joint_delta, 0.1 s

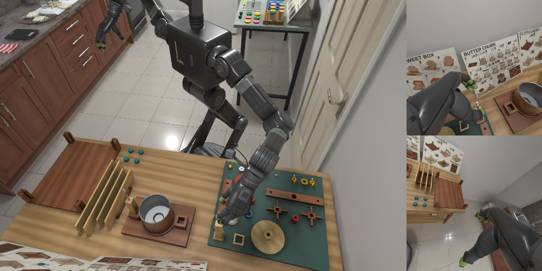R joints 40 115 -3 138 107 -72 44, 271 -317 437, 0 0 -100, 100 0 0, 96, tips 15 -12 123, 21 106 124, 4 106 125, -13 107 122, -28 104 102. L joints -1 62 33 85 72 -71 25, 427 600 264, 28 -42 -86, -83 -56 0, 50, tips 15 -14 124, 24 -79 126, 7 -79 125, -10 -40 66, -21 -39 59. Torso joints 372. Base. Camera 696 861 1042, -42 -52 -74, -74 67 -4

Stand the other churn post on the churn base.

L498494498498497506496501t500500500i500500500m500500500r500500500l501500500 B500500500
